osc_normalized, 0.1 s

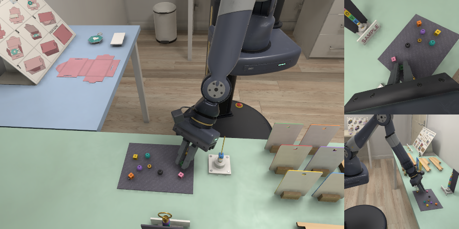R 486 -354 22, 35 -45 -82, -79 -62 0, 12. Camera 819 -419 566, -69 9 -72, 18 98 -4

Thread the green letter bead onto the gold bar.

[-0.002, 0.034, 0.090, -0.031, 0.000, 0.083, 0.84]
